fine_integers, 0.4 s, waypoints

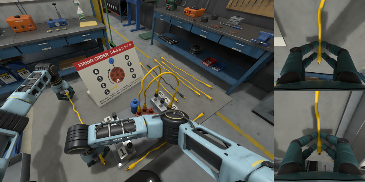R 230 173 39, 0 -1 -100, 65 -76 1, 4, tips 18 -11 129, 19 9 129, -19 12 130, -19 -13 130. L 563 454 41, 1 1 -100, -64 76 0, 3, tips 18 11 129, 19 -9 129, -19 -12 130, -19 12 130. Base. Head 0 49. Camera 131 2 591, 66 0 -75, 0 -100 0
23021,17304,3929,29401,10881,-50,352,1837,-1059,12943,1857,913,12898,-1857,1233,12997,-1857,-1254,13000,56304,45405,4068,-10740,29391,33,343,1833,1072,12929,1857,-890,12882,-1857,-1240,13010,-1857,1239,13019,0,0,0,-17,8508

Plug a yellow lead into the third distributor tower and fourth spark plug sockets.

23023,17363,4002,29397,10881,-54,0,1845,961,11843,1857,-2080,10939,-1857,-2052,10885,-1857,2094,10879,56389,45411,4021,-10741,29394,30,0,1833,-1023,11821,1857,2072,10900,-1857,2137,10806,-1857,-2239,10810,-529,-162,14,-112,8537
